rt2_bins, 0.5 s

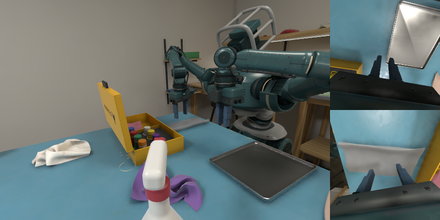R 390 -58 65, -3 -3 -100, 93 36 -4, 60. L 401 252 123, 0 0 -100, -1 100 0, 20. Base. Camera 792 668 338, -38 -88 -29, -91 41 -6

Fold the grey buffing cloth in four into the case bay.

0 116 122 124 132 123 78 115 128 128 128 128 128 128 208 128 128 128
